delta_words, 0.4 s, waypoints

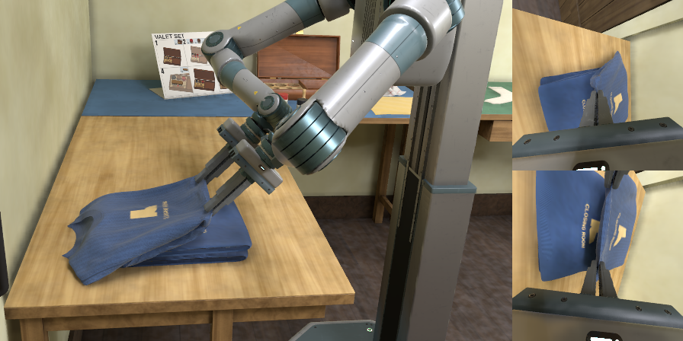R -108 598 1419, -69 71 -16, -69 -70 -15, 7. L -72 596 1250, -70 70 -15, -69 -71 -15, 4. Base. Camera 710, 2 37 93, 100 -5 0

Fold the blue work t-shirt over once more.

R right 44 down 33 away 10 tipaway 1 tipright 3 close 2 L right 44 down 33 away 9 tipright 4 close 3 B500499500
